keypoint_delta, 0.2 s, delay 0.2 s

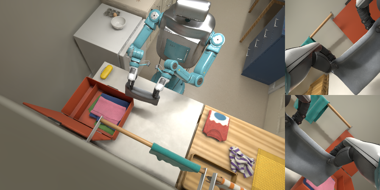R -60 953 486, -13 90 -42, -27 -44 -86, 3, tips 16 36 125, 21 54 126, 3 53 126. L 98 952 421, -20 90 -39, 39 44 81, 3, tips 16 -35 124, 23 -53 126, 5 -53 125. Base. Camera 1278, 1 91 41, 100 -2 0

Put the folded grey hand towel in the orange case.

R500500500498497497501501505t502534485i498477489m501488494 L500500500499497497503501504t503469486i496520490m500510495 B583417479
